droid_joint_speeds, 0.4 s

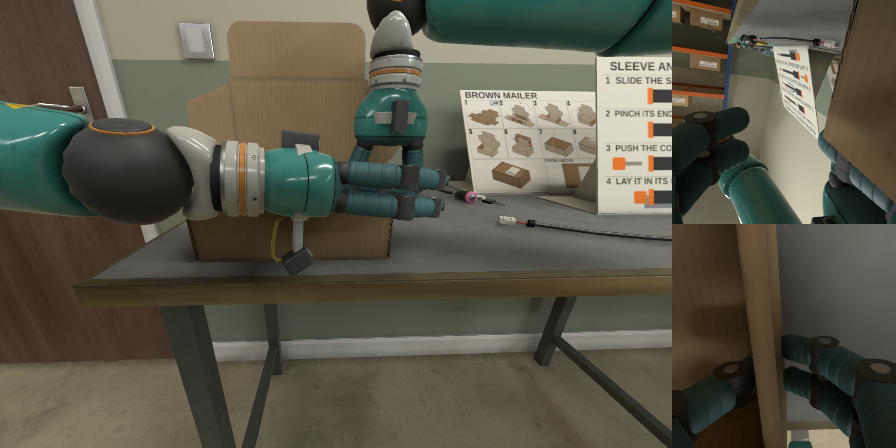R joints 100 51 -61 102 -95 96 -16, 502 -93 846, 0 1 -100, -4 -100 -1, 3, tips 0 -16 143, 12 4 145, -12 4 144. L joints 84 56 -78 124 -38 -12 21, 426 -100 892, 23 -97 -11, 96 24 -11, 43, tips 0 30 145, 12 -29 146, -12 -30 146. Torso joints 379. Base. Head -4 20. Camera 187 -6 943, 94 -6 -34, -7 -100 0

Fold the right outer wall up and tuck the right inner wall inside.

[0.01, 0.00, 0.01, 0.00, 0.01, 0.00, 0.00, 1.00, 0.000, 0.000, 0.000, 0.000, -0.002, -0.003, 0.000, 0.000, 0.000, 0.00, 0.00, 0.00, 0.00, 0.00, -0.01, 0.00, 0.66, 0.000, 0.000, 0.000, 0.000, 0.000, 0.000, 0.000, 0.000, 0.000, 0.000, 0.000, 0.000, 0.000, 0.00, 0.00]
